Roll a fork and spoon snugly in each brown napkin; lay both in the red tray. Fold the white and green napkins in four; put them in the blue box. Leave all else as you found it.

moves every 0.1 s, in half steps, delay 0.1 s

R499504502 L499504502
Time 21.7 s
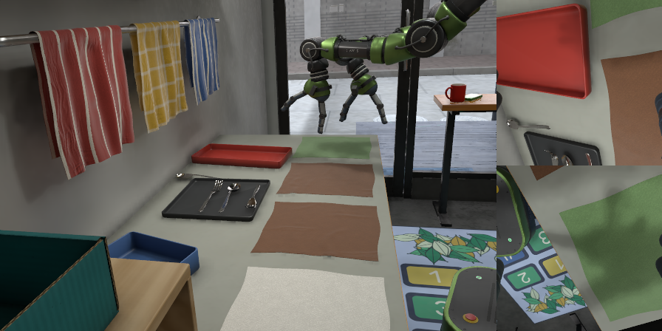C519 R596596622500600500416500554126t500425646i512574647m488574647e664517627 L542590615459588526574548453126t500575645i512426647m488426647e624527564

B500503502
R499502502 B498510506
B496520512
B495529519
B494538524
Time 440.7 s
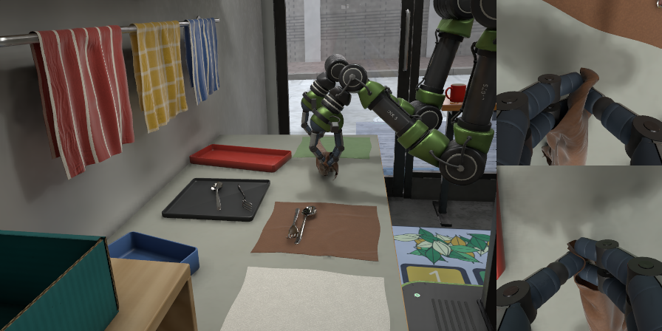C519 R551603603500600500597500476000t500495646i512505647m488505647e642595607 L549604540499600500400499499000t500506646i512494647m488494647e629597507

R503502505
R504500507 L502500500
R501500506 L502500500
hold
hold
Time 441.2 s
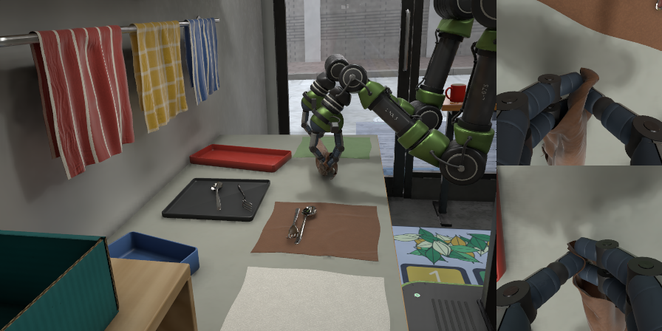C519 R551603604500600500597500476000t500495646i512505647m488505647e642595607 L549604539499600500400499499000t500506646i512494647m488494647e629598507

hold
hold
hold
R503502503 L502502501
R503502505 L502502500
hold
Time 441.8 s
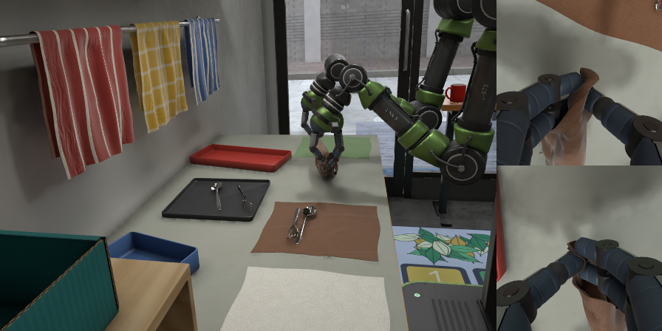C519 R551603604500600500597500476000t500495646i512505647m488505647e642595607 L549604539499600500400499499000t500506646i512494647m488494647e630598507

R501502506 L503500497
R501502506
R502502508 L501500498
L501502498
R504502507
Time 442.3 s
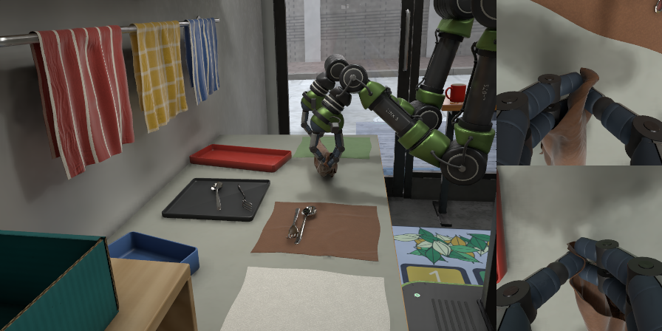C519 R551603605500600500597500476000t500495646i512505647m488505647e642595608 L549604538499600500400499499000t500506646i512494647m488494647e630598507

L501502498
R504500507
R502500508 L501500498
hold
R501502506
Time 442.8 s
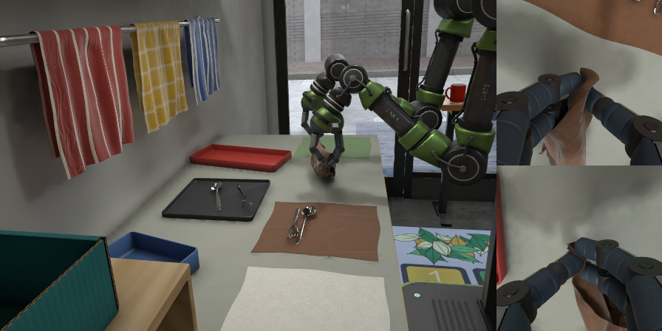C519 R551603605500600500597500476000t500495646i512505648m488505647e642595608 L549604537499600500400499499000t500506646i512494647m488494647e630598507

hold
hold
hold
L504502499
R503502503
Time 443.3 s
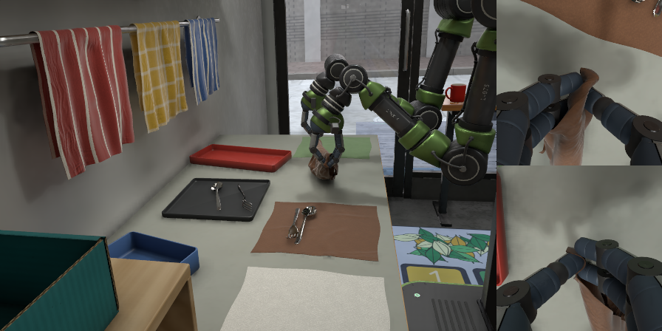C519 R551603606500600500597500476000t500495646i512505647m488505647e642595608 L549604537499600500400499499000t500506646i512494647m488494647e630598507

R503502505 L501502498
R502500508 L501500498
L501500498
R501500506
R503502505 L501500498
